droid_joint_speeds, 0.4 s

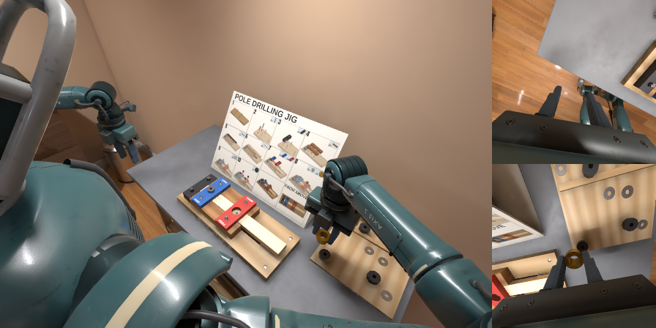R joints 83 69 -89 112 -94 86 -123, 408 -323 96, -1 0 -100, -25 -97 0, 32. L joints 100 73 -100 123 -88 89 -130, 364 305 143, -1 0 -100, 1 -100 0, 47. Torso joints 410. Base. Camera 35 -318 618, 65 37 -66, 48 -88 -2

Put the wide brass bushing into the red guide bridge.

[0.07, -0.52, -0.02, 0.20, 0.01, 0.09, 0.72, 1.00, -0.01, 0.00, -0.01, 0.00, -0.01, -0.01, 0.00, 0.58, 0.004, 0.000, 0.000, 0.000]
